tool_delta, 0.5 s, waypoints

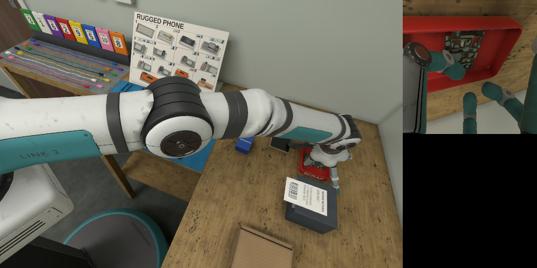R 451 567 357, 42 87 26, 83 -48 29, 30, tips 0 -23 132, 110 -36 131, 14 18 133, -14 19 133, -111 -36 131. Base. Camera 604, 3 79 62, 100 -4 0

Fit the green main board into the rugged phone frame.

R534499440504499490501t500500500i502499498m499499500r500500500l499499499 B501500500
